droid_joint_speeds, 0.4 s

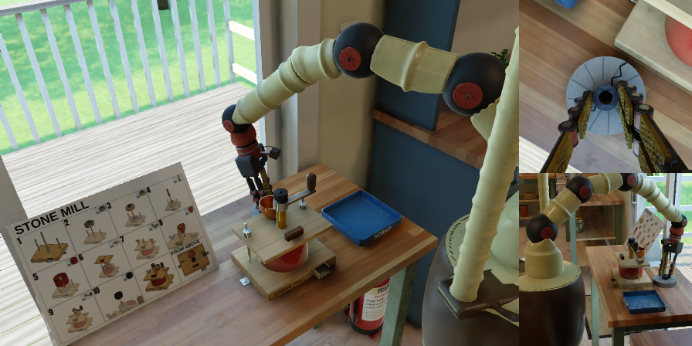R joints -43 49 23 59 -3 65 -10, 531 439 58, -17 -23 -96, -81 58 0, 34. Torso joints 261. Camera -508 666 892, 81 -16 -56, -23 -97 -5

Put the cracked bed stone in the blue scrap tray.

[0.02, -0.31, -0.02, 0.18, 0.00, 0.14, -0.03, 0.83, 0.000]
